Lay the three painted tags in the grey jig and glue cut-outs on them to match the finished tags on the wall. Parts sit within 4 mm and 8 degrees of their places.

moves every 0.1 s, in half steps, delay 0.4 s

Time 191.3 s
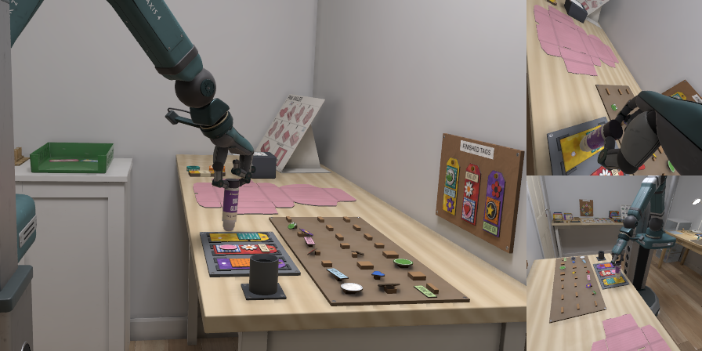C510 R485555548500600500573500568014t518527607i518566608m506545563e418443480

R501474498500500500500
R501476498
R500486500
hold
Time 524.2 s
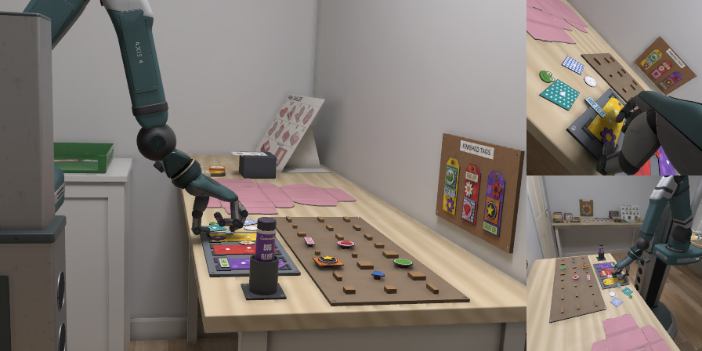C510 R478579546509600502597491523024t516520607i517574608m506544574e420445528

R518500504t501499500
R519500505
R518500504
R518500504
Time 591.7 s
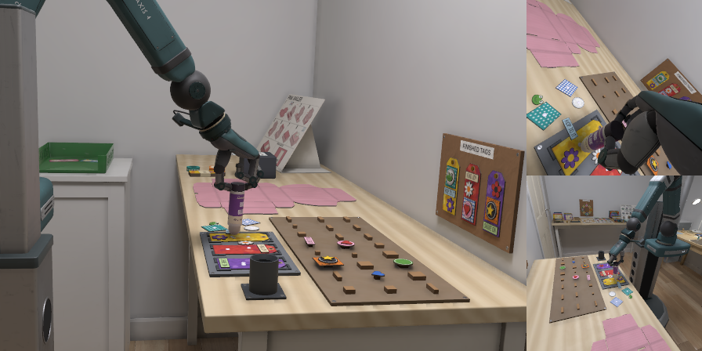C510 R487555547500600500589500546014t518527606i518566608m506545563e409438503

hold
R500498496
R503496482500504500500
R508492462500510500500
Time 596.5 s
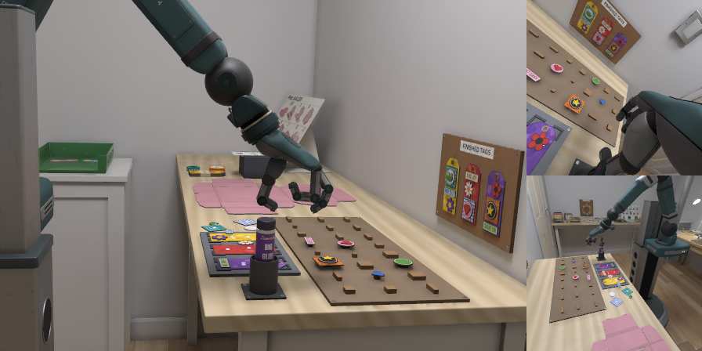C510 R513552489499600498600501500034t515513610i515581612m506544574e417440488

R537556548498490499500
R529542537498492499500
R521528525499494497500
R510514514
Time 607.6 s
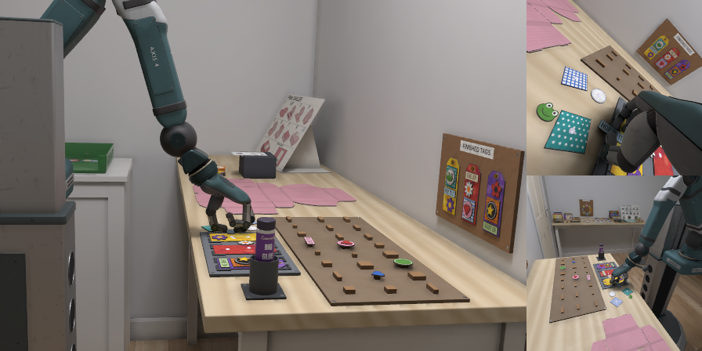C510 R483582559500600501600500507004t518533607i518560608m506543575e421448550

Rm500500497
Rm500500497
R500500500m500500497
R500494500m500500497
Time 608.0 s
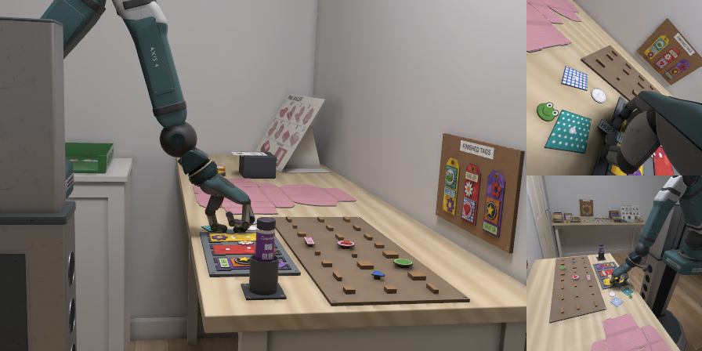C510 R483582559500600501600500507004t518533606i518560607m506543572e421448550

R500484500
R499468504
R497458514503500499500
R495466537504498500500
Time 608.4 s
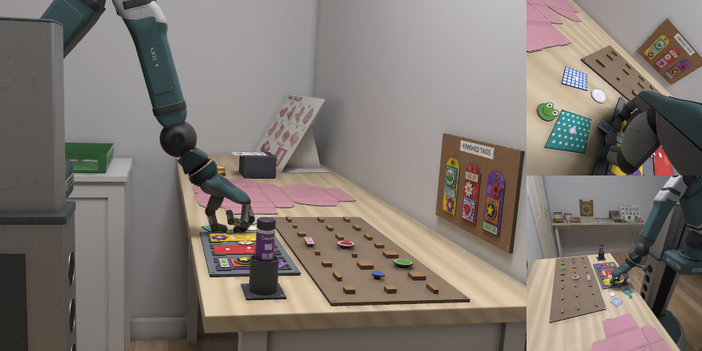C510 R483582559500600501600500507004t518533606i518560608m506544568e421448550

R492478561506494500500
R488492577508492501500
R487502579510492502500
R490504567508494501500
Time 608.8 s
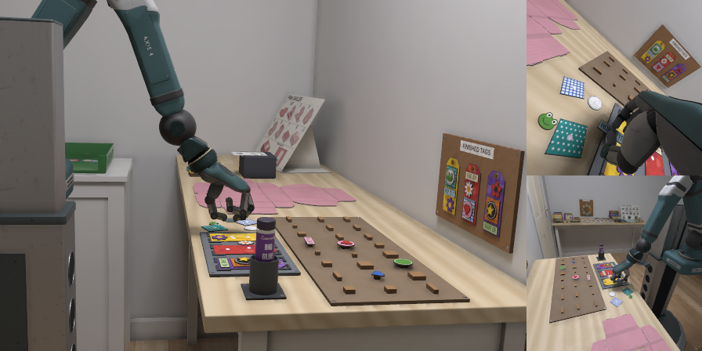C510 R482575562500600503600500507004t518533606i518559608m506544567e415444550

R492502548506496500500
R496502526
R498500510
R499500504
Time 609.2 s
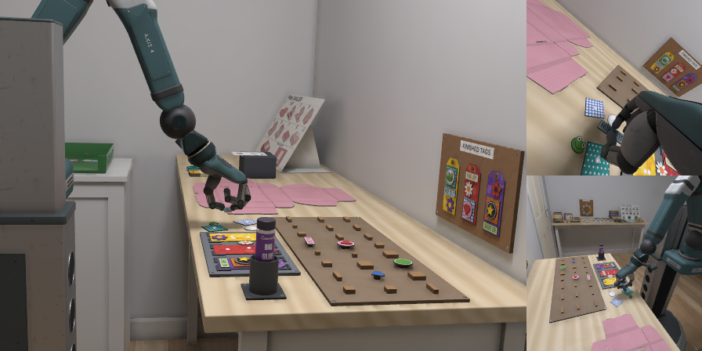C510 R480573577499600508599500513004t518533606i518559608m506544567e413443555

hold
hold
hold
B496500500
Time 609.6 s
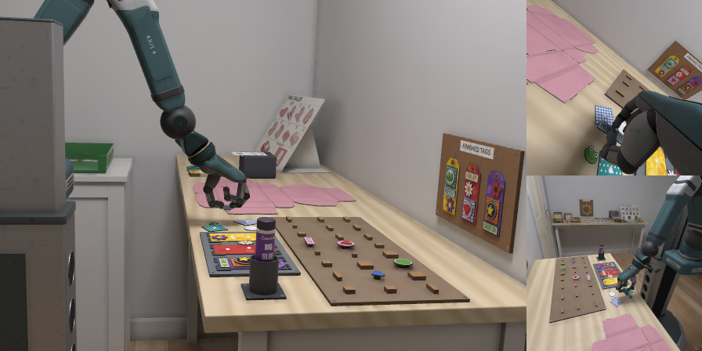C510 R479574582499599510599500514004t518533606i518559608m506544567e413443557

B484500500
B469500500
B455500500
B448500500
B447500500
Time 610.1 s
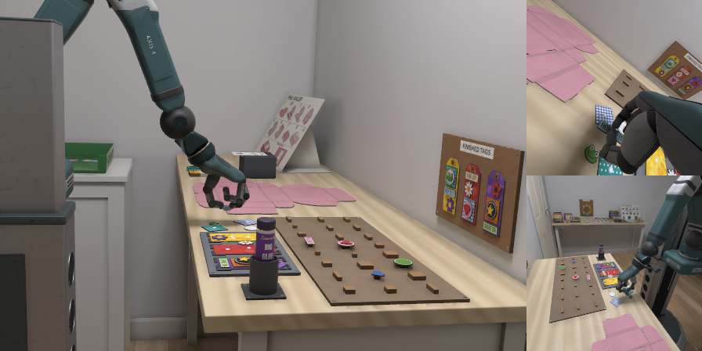C510 R479574581499599510599500514004t518533606i518559608m506544567e413443557

B453500500
B464500500
B479500500
hold
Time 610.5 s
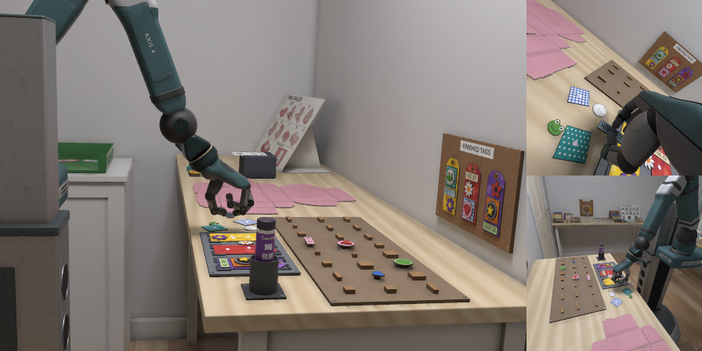C510 R483574561499599511599500514004t518533606i518559608m506544567e416443539

hold
hold
hold
hold
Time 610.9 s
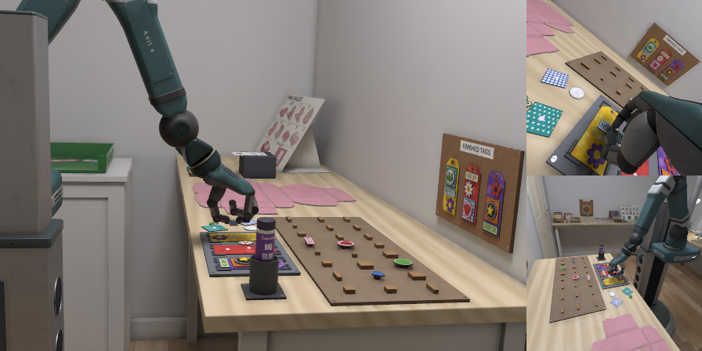C510 R485574547499599511599500514004t518533606i518559608m506544567e418443524

hold
R500516504500500500500
R500530506
R500528506
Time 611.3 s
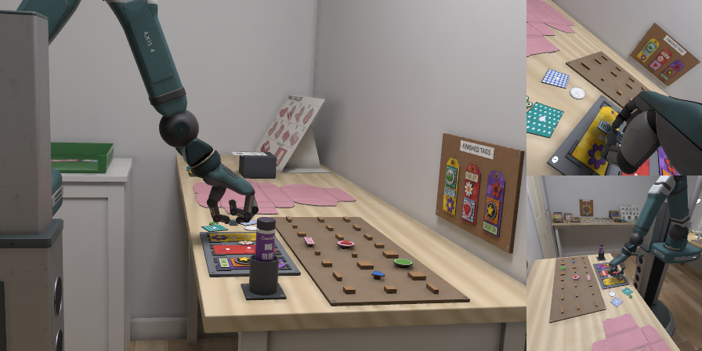C510 R485574548499599511599500514004t518533606i518559608m506544567e418443524

R499520502500500500500
R500514500
R500508500t500502499i500498500
R500504500t500501500i500499500
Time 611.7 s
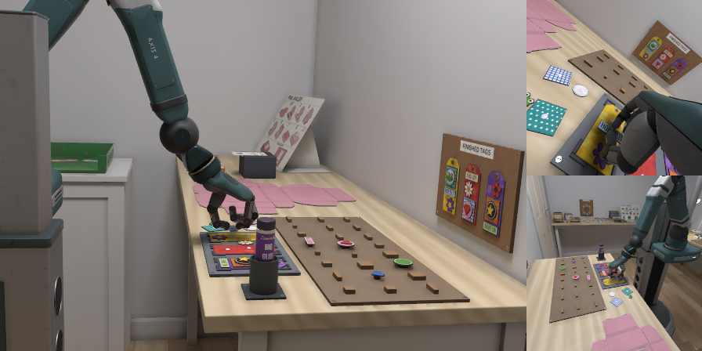C510 R485578549499599511599500514004t518533606i518559608m506544567e421445525

Rt500499500i500501500
Rt500496500i500503499
Rt500494500i500506499
Rt500496500i499505500m500500503
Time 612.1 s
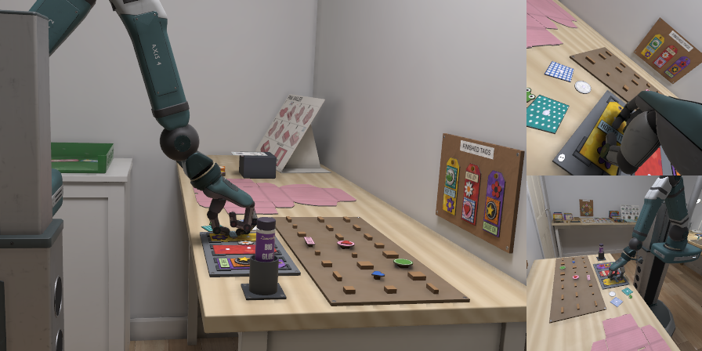C510 R485580549499599511599500514004t518533606i518560608m506544567e424447526

Rm500500505
Rm500500506
Ri500501500
Rm500500503
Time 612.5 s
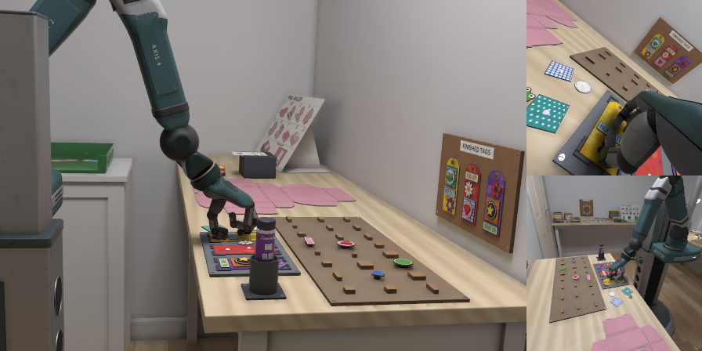C510 R485580549499599511599500514010t518528606i518564607m506544567e424447526

hold
hold
R500492500
R500482500t499494500i499506500
R500468496t499491500i499509500
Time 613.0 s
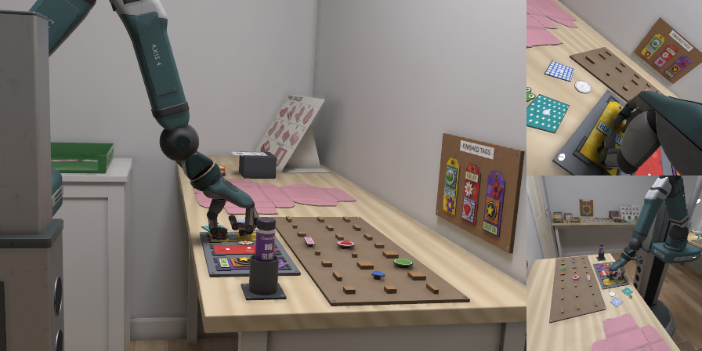C510 R485580549499599511599500514012t518527606i517566608m506543574e424447526

R502454488500502500500t499492500
R506444466498506499500t499496500
R513440443496510500500
R517444425496512500500
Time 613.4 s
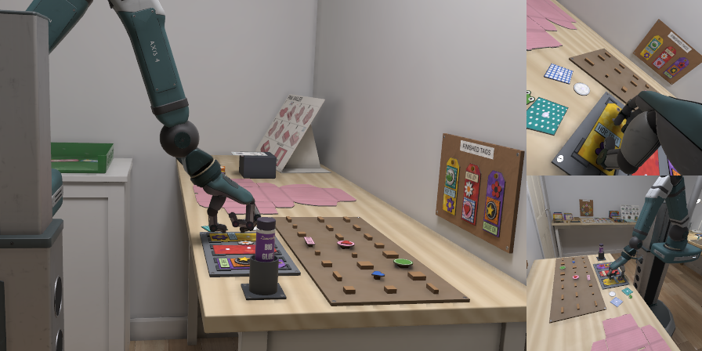C510 R485578549499599511599500514017t517524606i517569608m506543574e423446525

R521450416494514500500
R522454412494514500500
R521454410494516500500
R522456408494516500500
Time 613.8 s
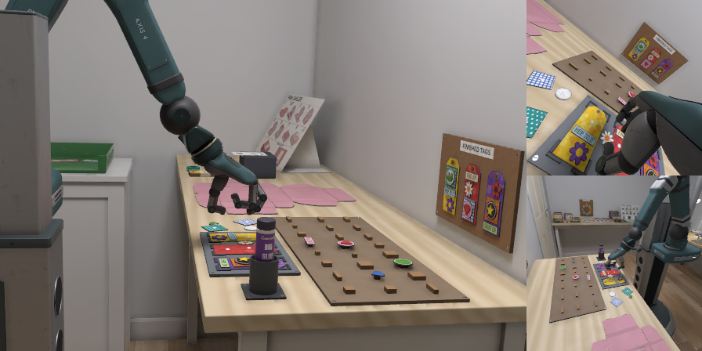C510 R487566540499600509600500509025t516519606i516575608m506543574e413440520

R522460408494514500500
R521472410493514502500
R520482413494512500500
R516492429496510500500
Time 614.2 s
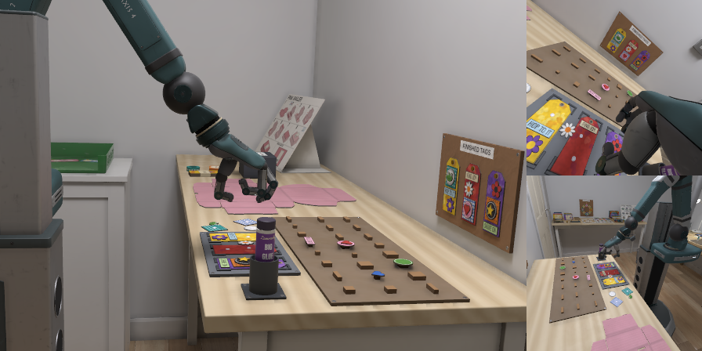C510 R491555522500600505600500497025t516519606i516575608m506543574e405437514

R511498449497508501500
R505500470
R500500487498500499500
hold
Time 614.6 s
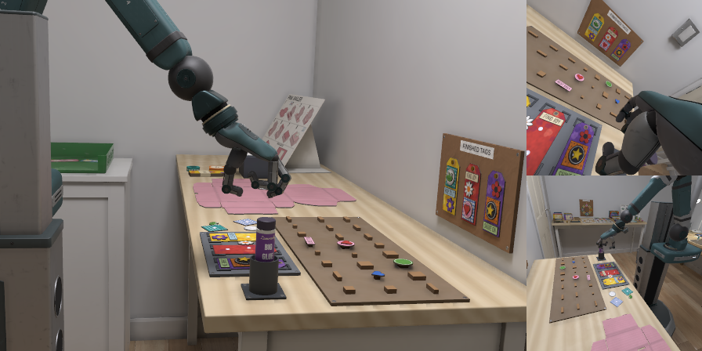C510 R496550504501600501599500488025t516519606i516575608m506543574e403436510

hold
hold
hold
B496500500
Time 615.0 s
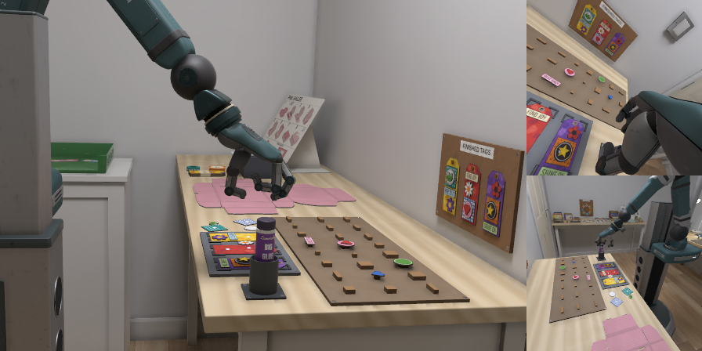C510 R497550498500600500599500485025t516519606i516575608m506543574e404437508

B483500500
B468500500
B457500500
B456500500
B464500500
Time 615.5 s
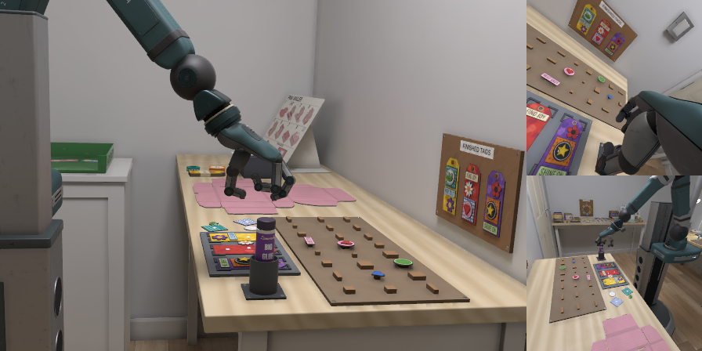C510 R497550497500600500599500485025t516519606i516575608m506543574e404437508

B479500500
hold
hold
R499500502
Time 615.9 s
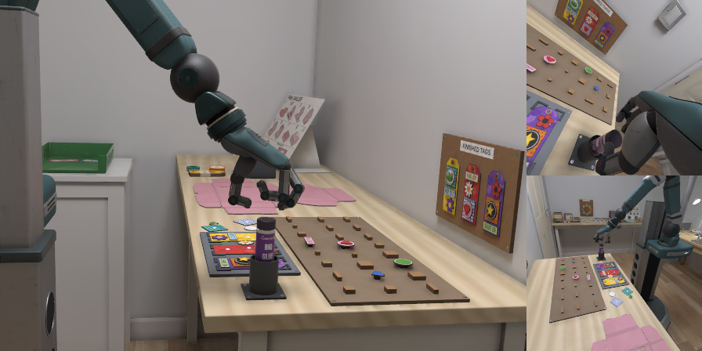C510 R500550479500600500599500485025t516519606i516575608m506543574e407437492

hold
hold
hold
R502514501
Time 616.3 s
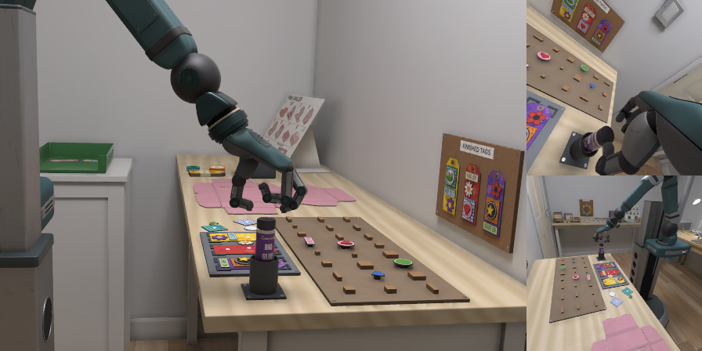C510 R500550477500600500599500485025t516519606i516575608m506543574e407437486

R503530499
R503530499
R500522500
R500514500
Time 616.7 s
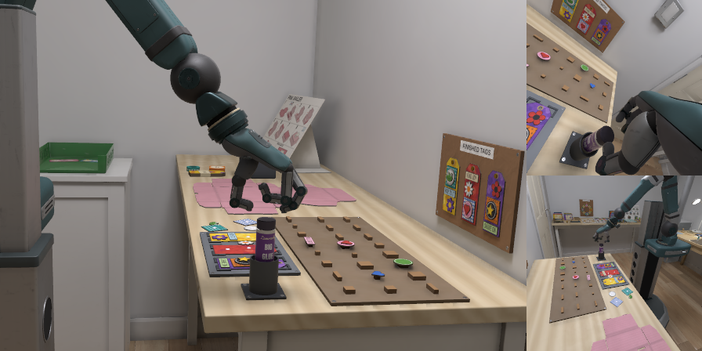C510 R500550476500600500599500485025t516519606i516575608m506543574e407437486

R500508500
R500504500
hold
hold
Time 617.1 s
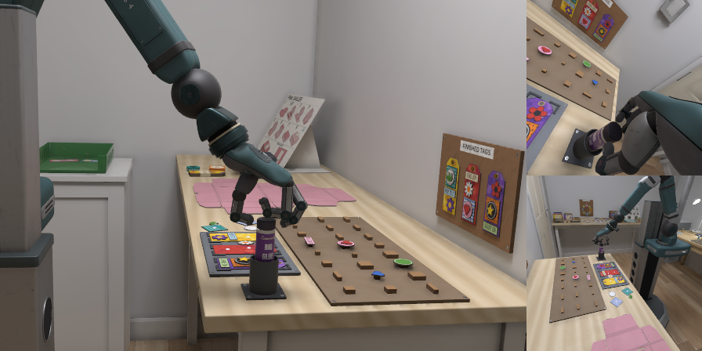C510 R500556476500600500599500485025t516519606i516575608m506543574e412438486

Rt501506500i501494500
Rt500505500i500499499
Rt500504499i500497499m500500499
Rt501507500i500495500m499500500
Ri500496501m500500501
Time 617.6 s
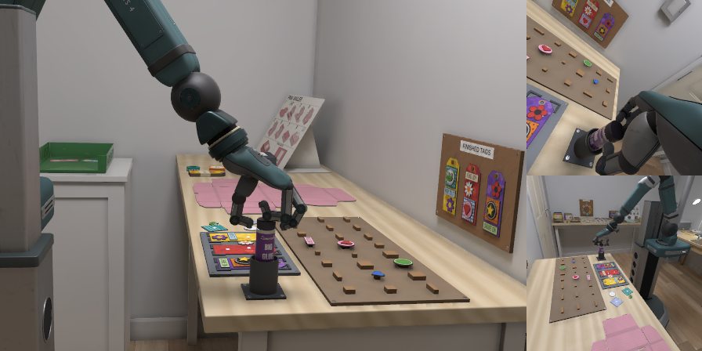C510 R501557476500600500599500485025t516519606i516575608m506543574e413439486

Rt500501500i500496500m500500501
Rt499496500i500499500
Rt500499499i501496498m500500498
Rt500504498i501494497m500500497
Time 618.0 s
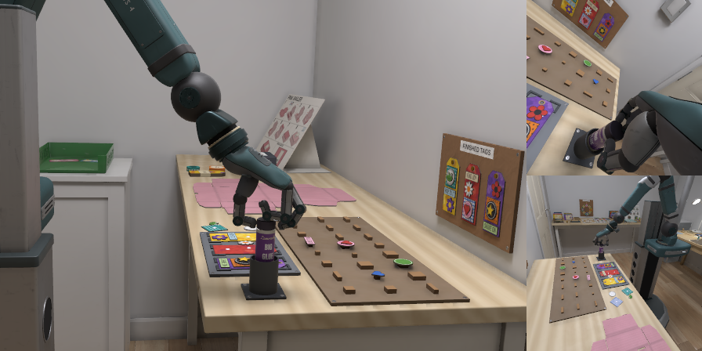C510 R501557476500600500599500485017t517525606i517571607m506543574e413439486

Rt501508497i501491497m500500497
Ri501493498m500500497
Rt501508498i501492498m500500497
Rm500500497
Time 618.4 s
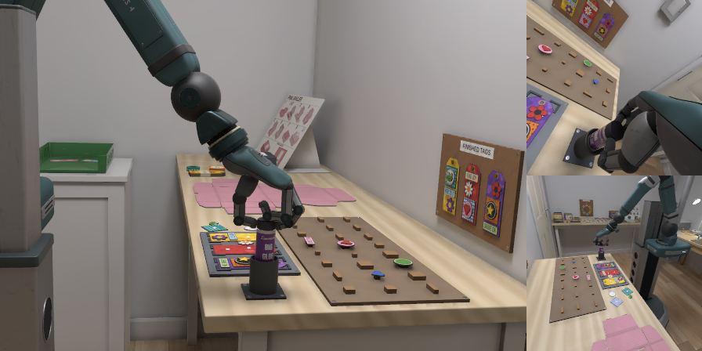C510 R501557476500600500599500485016t517525606i517568607m506543574e413438486

Rm500500497
Rm500500497
R500498500
R500482500m500500497
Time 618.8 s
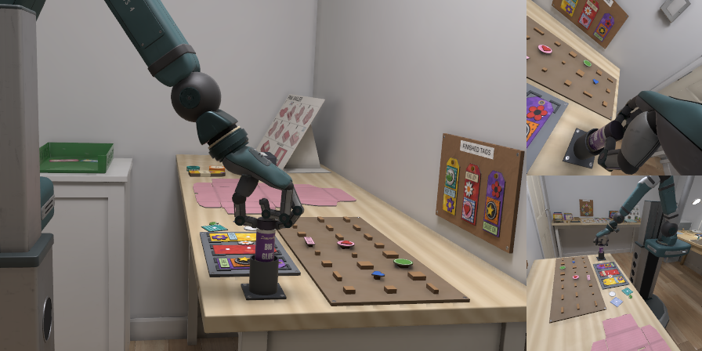C510 R501557476500600500599500485013t517526606i517566607m506543570e413439486

R500462500
R499440502
R499430504m500501498
R493442519500496500500
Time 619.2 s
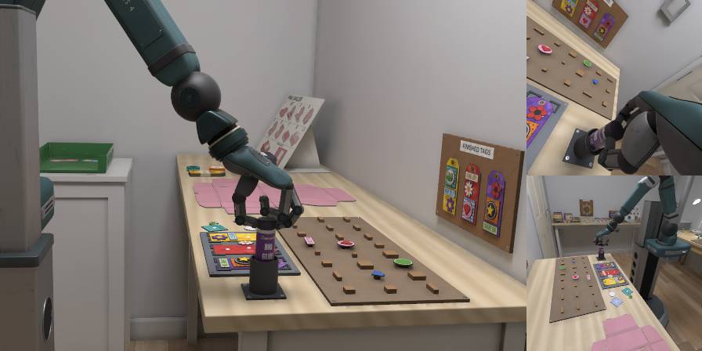C510 R501556476500600500599500485013t517527607i517566607m506543566e413438486

R486462537500490500500
R478486564500484500500
R472506586500480500500
R468520595500478500500
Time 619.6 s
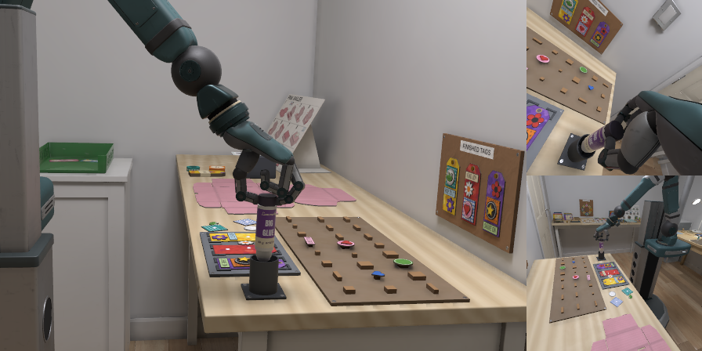C510 R500545477500600500599500486013t517527607i517566608m506544564e404436487

R468528597501476503500
R467532599501476503500
R469534599500474500500
R468534595500476500500
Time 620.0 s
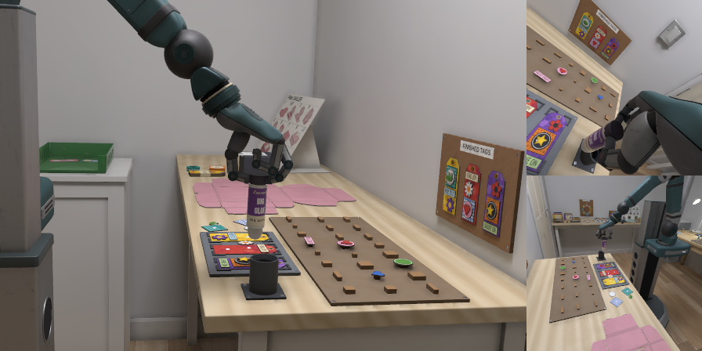C510 R496541489501600500600499496013t517527607i517566608m506544563e397434490

R471530587502478501500
R478524571502482501500
R482516553502488501500
R489510530502494501500
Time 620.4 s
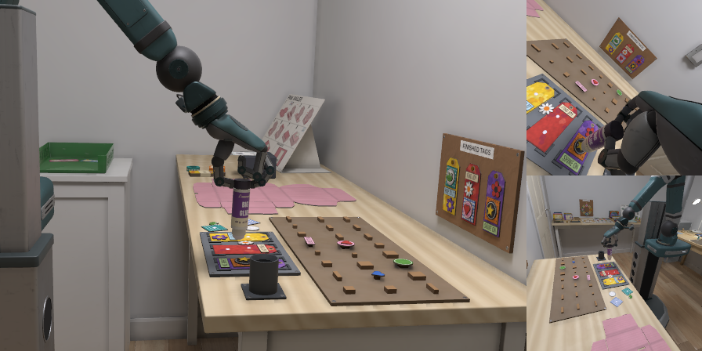C510 R489547509500600499599500515013t517527607i517566608m506544563e398434492

hold
hold
hold
R503510503
